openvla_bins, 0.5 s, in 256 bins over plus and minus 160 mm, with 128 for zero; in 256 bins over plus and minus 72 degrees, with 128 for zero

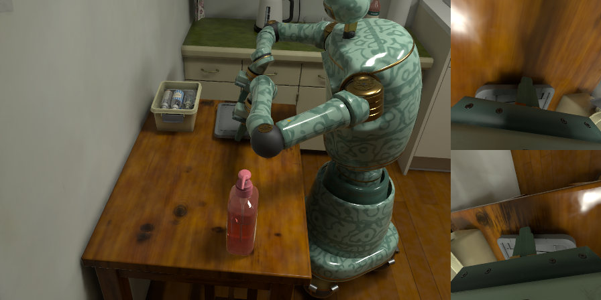R 61 -198 1628, -38 71 59, 92 35 17, 0. L 47 -47 1431, -38 74 56, -92 -33 -19, 0. Base. Camera 1618, 1 -80 -60

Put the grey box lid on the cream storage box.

119 69 86 128 128 128 0 120 70 86 128 128 128 0 128 128 128
